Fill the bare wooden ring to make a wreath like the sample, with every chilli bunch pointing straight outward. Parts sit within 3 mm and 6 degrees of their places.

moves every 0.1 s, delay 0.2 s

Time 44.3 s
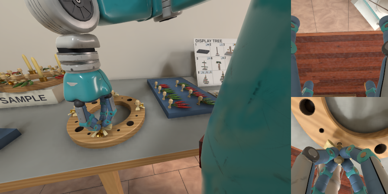C529 R471542294500600500599500488008t500490622i510500623m500511623r488500623e516471348 L400474192500600501561499579126t500573623i573500623m500427623r427500623e408435122 E447529

R501500500
hold
hold
Rt500508495i486499492m500487492r514499492
R500499499t500503499i495500498m500495498r505500498
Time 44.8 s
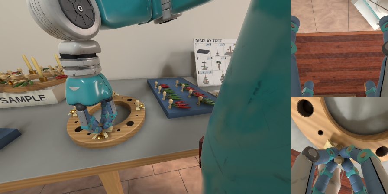C529 R471543294500600500599500489009t500489623i510500623m500512623r488500623e516472348 L400474192500600501561499579126t500573623i573500623m500427623r427500623e408435122 E447529

Rt500499500i501500500m500501500r499500500
Rt500498500i502500500m500502500r498500500
Rt500497500i503500500m500503500r497500500
Rt500496500i504500500m500504500r496500500
Rt500488500i513500499m500511499r489500499
Rt500488500i514500500m500512500r489500500
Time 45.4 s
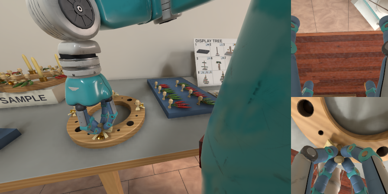C529 R471543294500600500599500488014t500486623i513500624m500514623r485500623e515472348 L400474192500600501561499579126t500573623i573500623m500427623r427500623e408435122 E447529

Ri511500500
hold
hold
hold
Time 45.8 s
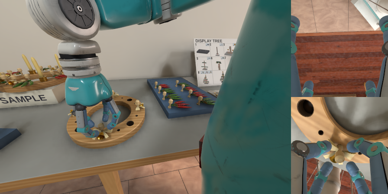C529 R471543294500600500599500489039t500474623i526500623m500526623r474500623e515472348 L400474192500600501561499579126t500573623i573500623m500427623r427500623e408435122 E447529

hold
R501498500
R501494500
R500479500
R501466501500503500500
R505467505500515500500
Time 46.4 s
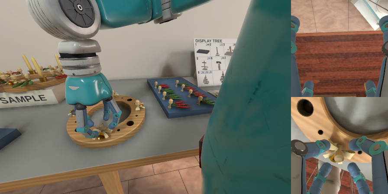C529 R471539294500600500599500488039t500474623i527500623m500527623r474500623e516470348 L400474192500600501561499579126t500573623i573500623m500427623r427500623e408435122 E447529

R509476511500528500500e518482506
R512485516500538500500e523485507
R513491517500543500500
R514495517500544499500
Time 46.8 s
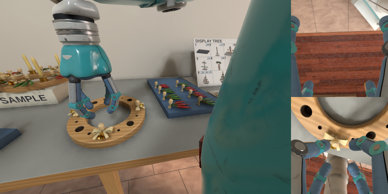C529 R473530298500600500592500460039t500474623i527500623m500527623r474500623e523462350 L400474192500600501561499579126t500573623i573500623m500427623r427500623e408435122 E447529

R514495518501544499500
R514497518501544499500
R514497517500544500500
R514498517500545500500
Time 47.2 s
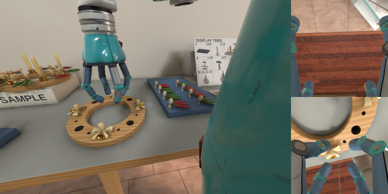C529 R479527306500600500548500412039t500474623i527500623m500527623r474500623e534459353 L400473192500600501561499579126t500573623i573500623m500427623r427500623e408434122 E447529

R514498518500545500500
R513499518501544500500e523494501
R513499517501544499500e522494501
R514499517500544499500e522495499
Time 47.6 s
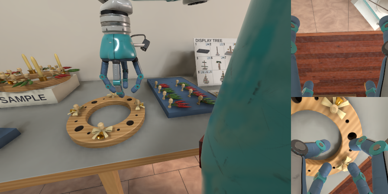C529 R485526314500600500482500402039t500474623i527500623m500527623r474500623e545458354 L400474192500600501561499579126t500573623i573500623m500427623r427500623e408434122 E447529

R514500517500545500500
R513499517500545500500
R513499518500544500500
R514499518501544500500
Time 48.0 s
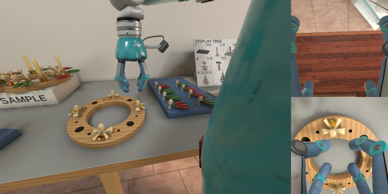C529 R492527322500600500420500441039t500474623i527500623m500527623r474500623e555457353 L400474192500600501561499579126t500573623i573500623m500427623r427500623e408435122 E447529

R514499518501544499500
R513500517500544499500
R513500517500545500500
R514500517500545500500e518494494
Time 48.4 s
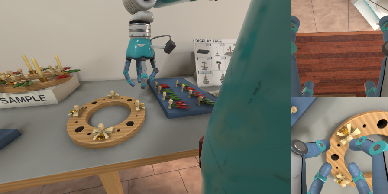C529 R497527329500600500400500495039t500474623i527500623m500527623r474500623e564456351 L400474192500600501561499579126t500573623i573500623m500427623r427500623e408435122 E447529

R514500518500544500500
R513500518501544500500
R514501517501544499500
R514501517500544500500
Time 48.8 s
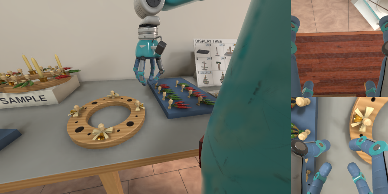C529 R503528337500600500419500558039t500474623i527500623m500527623r474500623e572454349 L400474192500600501561499579126t500573623i573500623m500427623r427500623e408435122 E447529

R514502517500544500500
R514503518500545500500
R513503518500544500500
R513504517501543499500
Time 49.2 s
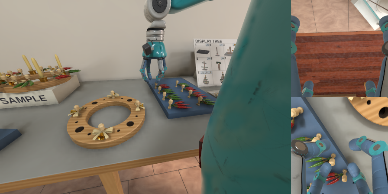C529 R510530346500600500481500598039t500474623i527500623m500527623r474500623e578453346 L400474192500600501561499579126t500573623i573500623m500427623r427500623e408435122 E447529

R512505516501541499500
R511507514500535500500
R509508511500528500500
R506509507500519500500
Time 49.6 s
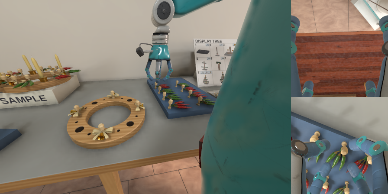C529 R514532352500600500534500594039t500474623i527500623m500527623r474500623e582453344 L400474192500600501561499579126t500573623i573500623m500427623r427500623e408435122 E447529

R504509504500511500500
R502505501500505500500
hold
hold
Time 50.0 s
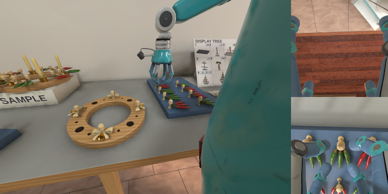C529 R517536355500600500557500582039t500474623i527500623m500527623r474500623e582454344 L400474192500600501561499579126t500573623i573500623m500427623r427500623e408435122 E447529

R500504500t500504500i495500500m500495500r505500500
R500509501i494500500m500494500
R500512500t500504501m500494500r505500500
R500512500t500504501i494500500m500494500r506500500
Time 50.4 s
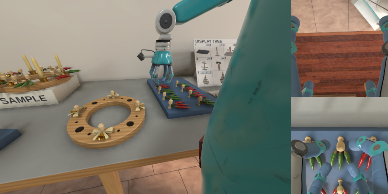C529 R517538355500600500557500582034t500477623i524500624m500524624r477500623e581455345 L400474192500600501561499579126t500573623i573500623m500427623r427500623e408435122 E447529

R500510500t500505500i494500500m500494500r505500500e494502503
R500507500t500506500i494500500m500494500r506500500e496499502
R500502500501500500500t500506500i494500500m500494500r506500500
Rt500506500i494500500m500494500r506500500
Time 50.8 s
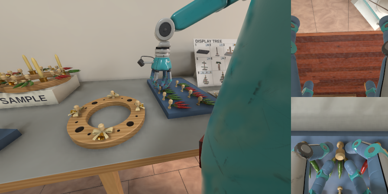C529 R516543355500600500557500582021t500482623i517500624m500517624r482500624e580456346 L400474192500600501561499579126t500573623i573500623m500427623r427500623e408435122 E447529

Rt500506499i494500499m500494499r506500499
Rt500506499i493500499m500493499r506500499
Rt500501499i497500499m500498499r502500499
Rt500505497i492500496m500491495r508500496
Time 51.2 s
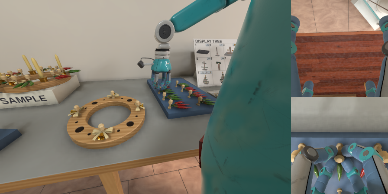C529 R516544355500600500557500582011t500488624i512500624m500512624r488500624e579456346 L400475192500600501561499579126t500573623i573500623m500427623r427500623e408435122 E447529

Rt500510494i485500491m500485490r515500491
Rt500513492i481500488m500481488r519500488
R501498499t500512493i482500489m500482489r518500489
R501489499
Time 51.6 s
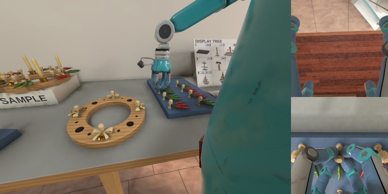C529 R516544355500600500557500582008t500489623i511500623m500511623r489500623e579456346 L400475192500600501561499579126t500573623i573500623m500427623r427500623e408435122 E447529

R500477499
R496464497500499500500
R489457491500496500500
R474466478500490499500
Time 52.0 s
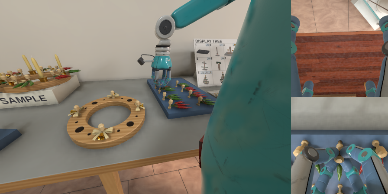C529 R516535354500600500557500582008t500489622i510500623m500511623r489500623e582453344 L400475192500600501561499579126t500573623i573500623m500427623r427500623e408435122 E447529

R460482465499484499500
R455496461499482499500
R457505462500483499500
R466514469500487500500e454511512
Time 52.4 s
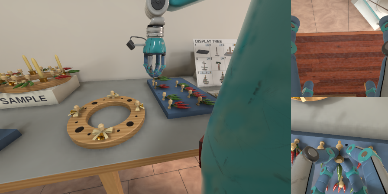C529 R501526342501600500539500592008t500489622i510500623m500510623r489500623e570454349 L400475192500600501561499579126t500573623i573500623m500427623r427500623e408435122 E447529

R476519478500491500500
R488519488500495500500
R497516495
R500508499
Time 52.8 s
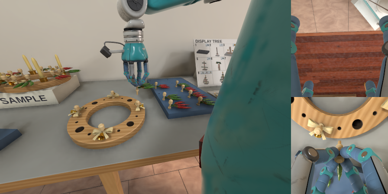C529 R490532332502600500525499597008t500489622i510500623m500510623r489500623e554459353 L400475192500600501561499579126t500573623i573500623m500427623r427500623e408435122 E447529

hold
hold
hold
R501503501500500501500
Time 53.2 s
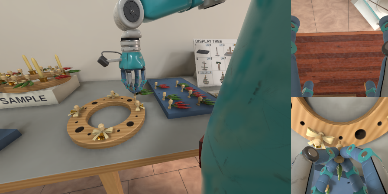C529 R489536332502600500525499597008t500489622i510500623m500510623r489500623e553461354 L400475192500600501561499579126t500573623i573500623m500427623r427500623e408435122 E447529

R501507501500500502500
R501508501500500502500
R501507500
R501508499
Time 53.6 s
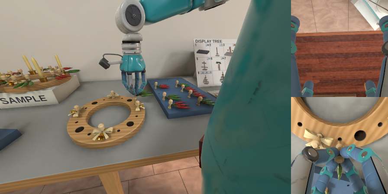C529 R489539332500600500525500597008t500489622i510500623m500510623r489500623e554462354 L400475192500600501561499579126t500573623i573500623m500427623r427500623e408435122 E447529

R500509499
R500508500
R500506500
R501503500
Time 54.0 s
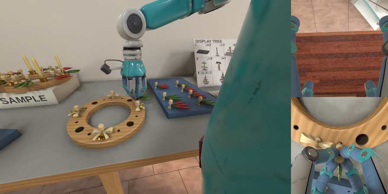C529 R489543332500600500525500597008t500489622i510500623m500510623r489500623e553464354 L400475192500600501561499579126t500573623i573500623m500427623r427500623e408435122 E447529

hold
hold
hold
R500499499t500506497i491500495m500491495r509500495
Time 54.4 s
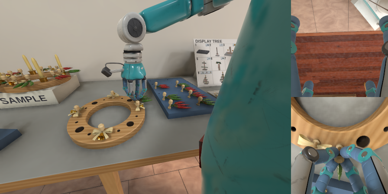C529 R489544332500600500525500597008t500489622i510500623m500510623r489500623e553465354 L400475192500600501561499579126t500573623i573500623m500427623r427500623e408435122 E447529

Rt500501500i499500500m500499500r501500500
Rt500498500i501500500m500501500r499500500
Rt500497500i503500500m500502500r497500500
Rt500496499i503500499m500503499r496500499
Rt500492500i509500500m500509500r492500500
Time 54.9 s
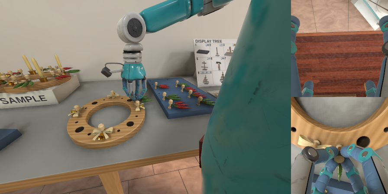C529 R489544332500600500525500597012t500487623i512500624m500512623r487500623e553465354 L400475192500600501561499579126t500573623i573500623m500427623r427500623e408435122 E447529

Rt500488500i514500500m500514500r488500500
Ri512500500
Rr493500500
Ri503500500
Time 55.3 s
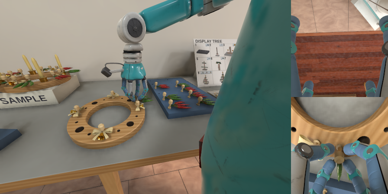C529 R489544332500600500525500597031t500477623i522500623m500522623r479500623e553465354 L400475192500600501561499579126t500573623i573500623m500427623r427500623e408435122 E447529

hold
R501497500
R501495500
R500493500
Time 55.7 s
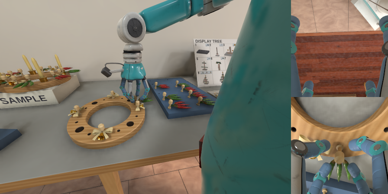C529 R489543332500600500525500597040t500474623i526500623m500527623r474500623e553464354 L400475192500600501561499579126t500573623i573500623m500427623r427500623e408435122 E447529

R500490500
R500486500
R501486499
R501489499
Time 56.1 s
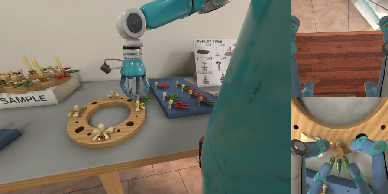C529 R489539332500600500525500597040t500474623i526500623m500527623r474500623e554463354 L400475192500600501561499579126t500573623i573500623m500427623r427500623e408435122 E447529

R500493500
R500496500
hold
hold
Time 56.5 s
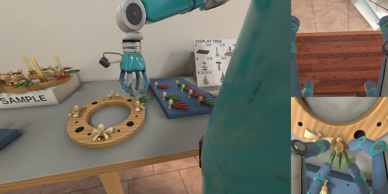C529 R489537332500600500525500597040t500474623i526500623m500527623r474500623e555461354 L400475192500600501561499579126t500573623i573500623m500427623r427500623e408435122 E447529

hold
R505492501
R513485502500502500500
R528483505500505500500
R542485509500507500500
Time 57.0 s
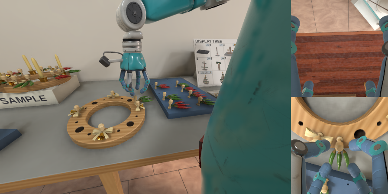C529 R491535332500600500525500597040t500474623i526500623m500527623r474500623e558459353 L400475192500600501561499579126t500573623i573500623m500427623r427500623e408435122 E447529

R553489512500509500500
R558493513500510500500
R560496513500511500500
R560499513500511500500
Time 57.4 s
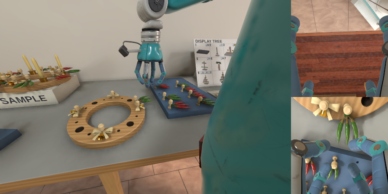C529 R513529337500600500538500592040t500474623i526500623m500527623r474500623e581452344 L400475192500600501561499579126t500573623i573500623m500427623r427500623e408435122 E447529

R558502512500510500500
R554505511500509499500e535487462
R545508510500508499500e524492471
R534511508500506500500
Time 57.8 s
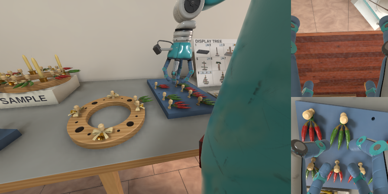C529 R535530342500600500550500586040t500474623i526500623m500527623r474500623e601445326 L400475192500600501561499579126t500573623i573500623m500427623r427500623e408435122 E447529

R521512505500504500500
R511511503
R504506501
hold
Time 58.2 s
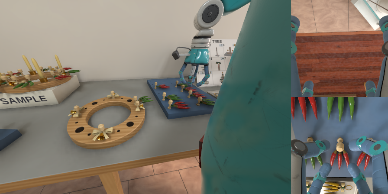C529 R549536345500600500557500582040t500474623i526500623m500527623r474500623e605443321 L400475192500600501561499579126t500573623i573500623m500427623r427500623e408435122 E447529

hold
hold
R500504500t500504500i496500500m500495500r504500500
R500510500
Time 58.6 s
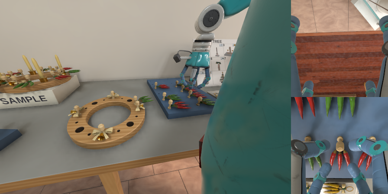C529 R549537345500600500557500582040t500474623i526500623m500527623r474500623e604443321 L400475192500600501561499579126t500573623i573500623m500427623r427500623e408435122 E447529

R500513500i496500500r504500500
R501512500t500504500i495500500m500495500r504500500
R501510500m500495500r504500500
R500507500t500504500i495500500m500495500r504500500
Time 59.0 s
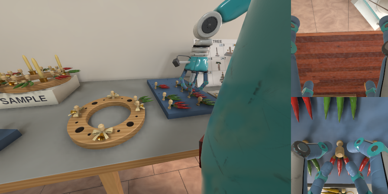C529 R549543345500600500557500582029t500479623i521500623m500521623r479500623e603444324 L400475192500600501561499579126t500573623i573500623m500427623r427500623e408435122 E447529

Rt500504500i495500500m500495500r504500500
Rt500504500i495500500m500495500r504500500
Rt500504500i495500500m500495500r504500500
Rt500504500i495500500m500495500r504500500
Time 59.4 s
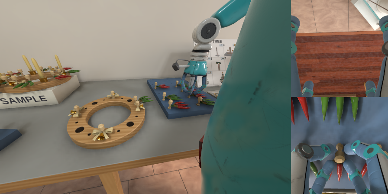C529 R549544345500600500557500582018t500484623i516500623m500515623r483500623e602445326 L400475192500600501561499579126t500573623i573500623m500427623r427500623e408435122 E447529

Rt500504500i495500500m500495500r505500500
Rt500504500i495500500m500495500r505500500
Ri494500500m500498500r505500500
Rt500501499i497500498m500497498r502500499
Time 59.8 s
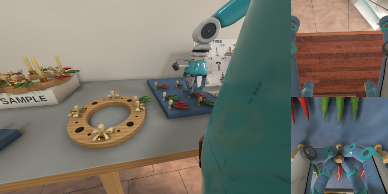C529 R549544345500600500557500582011t500487623i512500624m500512624r487500624e602445326 L400475192500600501561499579126t500573623i573500623m500427623r427500623e408435122 E447529

R500496500t500505497i491500494m500490494r508500495
R500479500t500510494i485500490m500483490r515500491
R498460500t500512493i482500489m500481489r518500489
R486459499500494500500r517500490
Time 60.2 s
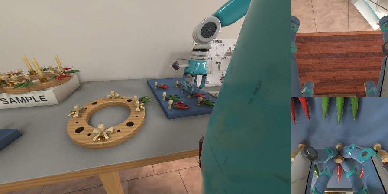C529 R549538345500600500557500582008t500488622i510500623m500510623r488500623e603444323 L400475192500600501561499579126t500573623i573500623m500427623r427500623e408435122 E447529

R472470499500487500500t500511494
R457483500500481499500
R447491499500477499500m500483490
R443496498500476499500
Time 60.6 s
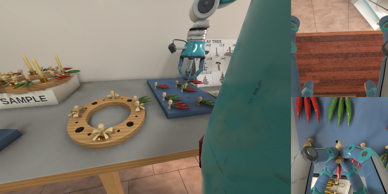C529 R534527345501600501538499593008t500489622i510500623m500510623r489500622e601444326 L400475192500600501561499579126t500573623i573500623m500427623r427500623e408435122 E447529

R443499498500475500500
R444501499500475500500
R444502499500475500500e446514529
R444503498499475499500e444513524
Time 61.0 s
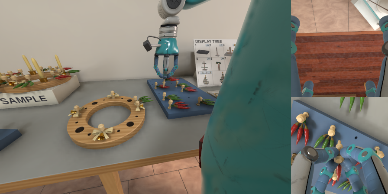C529 R513527345501600501506499600008t500489622i510500623m500510623r489500622e581452344 L400475192500600501561499579126t500573623i573500623m500427623r427500623e408435122 E447529

R444503498500476500500
R447505498500477500500
R451507498500478500500
R460510498500482500500
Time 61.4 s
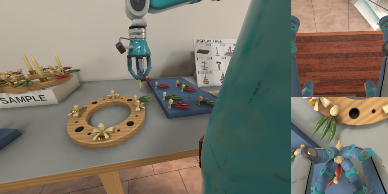C529 R488528344502600501470500595008t500489622i510500623m500510623r489500622e557458353 L400474192500600501561499579126t500573623i573500623m500427623r427500623e408435122 E447529

R470512499500487500500
R483513499500492500500
R492511499500496500500
R497506499500498501500
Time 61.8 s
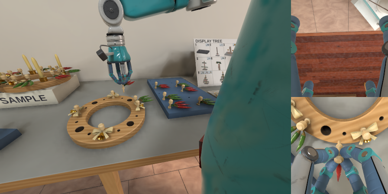C529 R474534344503600501450501587008t500489622i510500623m500510623r489500622e542463354 L400474192500600501561499579126t500573623i573500623m500427623r427500623e408435122 E447529

R500501500
hold
hold
R501503499501500501500
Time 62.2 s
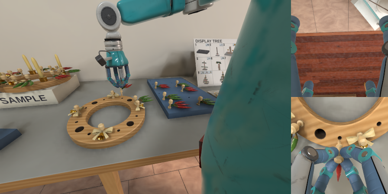C529 R473536344502600501449500586008t500489622i510500623m500510623r489500622e541464354 L400474192500600501561499579126t500573623i573500623m500427623r427500623e408435122 E447529

R501506499
R501507499501500501500
R500507499
R500508499
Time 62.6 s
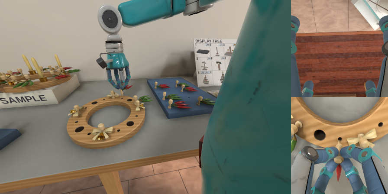C529 R474539344501600502448498586008t500489622i510500623m500510623r489500622e542465354 L400474192500600501561499579126t500573623i573500623m500427623r427500623e408435122 E447529

R501509500
R501509500
R500506500
R500502500
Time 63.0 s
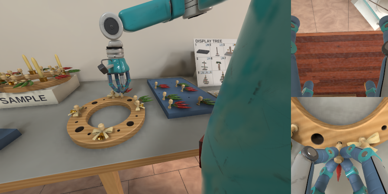C529 R474542344501600502448498586008t500489622i510500623m500510623r489500622e541468354 L400474192500600501561499579126t500573623i573500623m500427623r427500623e408435122 E447529

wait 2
Rt500508496i487499493m500487493r513499493
Rt500503499i495500498m500495498r505500498
R501499500t500499500i501500500m500501500r499500500
Rt500498500i502500500m500502500r498500500
